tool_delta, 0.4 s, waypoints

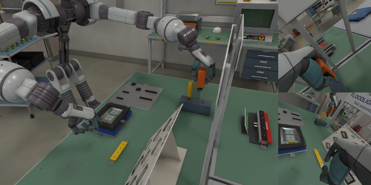R -244 584 650, 1 100 0, 96 -1 28, 5, tips 24 40 134, 26 76 135, 9 54 92. L 333 516 987, -1 100 1, -86 -2 51, 34, tips 33 -29 153, 33 -86 155, 9 -81 153. Base. Camera 1550, -2 51 86, 100 3 0

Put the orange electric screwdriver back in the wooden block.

R500500499500500500501t500500500i500500500m500500500 L475482502501500499485t499462487i498523493m499515494 B500500500
